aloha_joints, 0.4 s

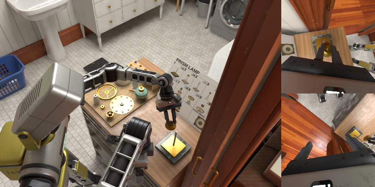R joints 133 31 -102 96 -52 97 -117, 389 -110 399, 0 0 -100, 0 100 0, 110. L joints 76 44 -66 77 -79 76 -46, 558 179 209, 15 -55 -82, -96 -27 0, 23. Torso joints 446. Base. Camera 378 -453 1151, 3 66 -75, 100 -5 0
[1.318, 0.773, -1.154, 1.350, -1.372, 1.326, -0.797, 0.21, 2.324, 0.533, -1.785, 1.668, -0.915, 1.698, -2.034, 1.00, 0.446, 0.000, 0.000, 0.000]

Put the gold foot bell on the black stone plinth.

[1.340, 0.681, -1.167, 1.257, -1.392, 1.323, -0.800, 0.13, 2.324, 0.533, -1.785, 1.668, -0.915, 1.698, -2.034, 1.00, 0.446, 0.000, 0.000, 0.000]
